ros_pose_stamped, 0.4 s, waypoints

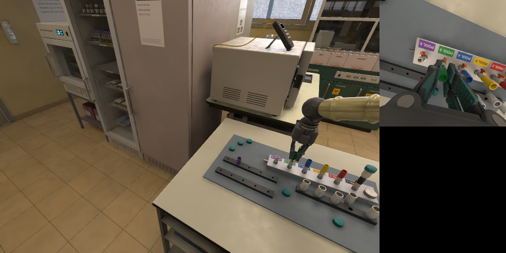R 785 -384 122, 0 -1 -100, -37 -93 0, 14. Base. Camera 138 10 671, 82 11 -56, 13 -99 0
pose: {position: {x: 0.7851, y: -0.3843, z: 0.1220}, orientation: {x: 0.982, y: -0.190, z: 0.003, w: 0.003}}
gripper: {position: 0.0141}
base: {forward: 0.0000, left: 0.0000, turn_left: 0.000}

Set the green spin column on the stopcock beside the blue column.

pose: {position: {x: 0.7853, y: -0.3837, z: 0.1057}, orientation: {x: 0.981, y: -0.192, z: 0.009, w: 0.007}}
gripper: {position: 0.0079}
base: {forward: 0.0001, left: 0.0000, turn_left: 0.000}
